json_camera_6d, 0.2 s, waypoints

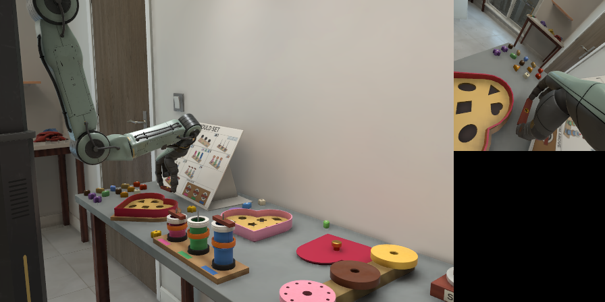R -222 128 1565, 1 98 17, -63 -13 76, 43, tips 19 14 149, 20 99 150, 8 53 78, -13 50 70. Base. Camera 1262, -1 -98 -17
{"arm": {"position": [-0.222, 0.128, 1.565], "rotation": [-0.775, 0.114, -0.622, -0.633, -0.132, 0.763], "gripper": 0.043, "thumb": [0.019, 0.014, 0.149], "index": [0.020, 0.099, 0.150], "middle": [0.008, 0.053, 0.078], "ring": [-0.013, 0.050, 0.070]}, "base": [0.000, 0.000, 0.000]}

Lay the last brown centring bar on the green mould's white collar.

{"arm": {"position": [-0.206, 0.113, 1.548], "rotation": [-0.865, 0.092, -0.494, -0.502, -0.149, 0.852], "gripper": 0.028, "thumb": [0.020, 0.020, 0.149], "index": [0.020, 0.092, 0.150], "middle": [0.008, 0.053, 0.078], "ring": [-0.013, 0.050, 0.069]}, "base": [0.000, 0.000, 0.000]}
